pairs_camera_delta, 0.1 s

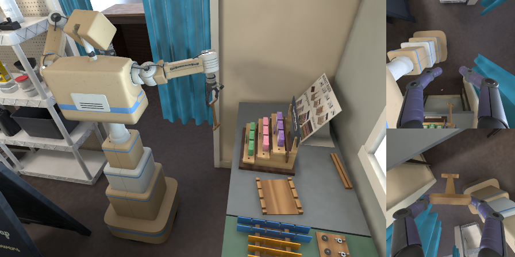R 126 -174 1508, 11 77 62, -61 55 -57, 74, tips 0 -46 146, 0 44 147. L -513 -382 1538, 8 77 64, 20 -64 74, 34, tips 0 26 146, 0 -25 147. Base. Camera 1813, -8 -77 -64

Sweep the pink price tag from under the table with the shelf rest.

R: position x=-6 y=+44 z=+4 rotation rx=-1.5 ry=-3.1 rz=-6.4 grip=-15 thumb thumb_x=+0 thumb_y=+23 thumb_z=-3 index index_x=+0 index_y=-32 index_z=-6 | L: position x=+0 y=+0 z=+0 | base forward=+0 left=+0 turn_left=+0.0
